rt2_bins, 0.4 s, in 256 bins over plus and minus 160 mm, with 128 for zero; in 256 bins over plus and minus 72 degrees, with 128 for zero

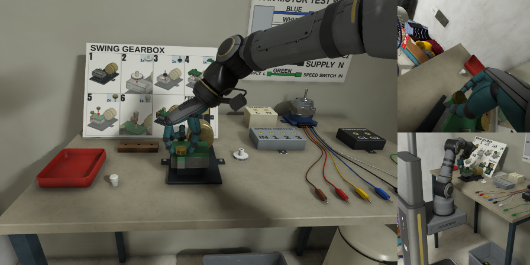R 395 319 939, -1 -1 -100, -2 100 -1, 17, tips 13 20 105, 12 60 105, 6 38 53. Base. Camera -33 319 1179, 90 -8 -42, -7 -100 4

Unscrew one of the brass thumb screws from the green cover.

0 128 128 127 128 128 58 199 128 128 128 128 128 128 127 127 133 128 128 128
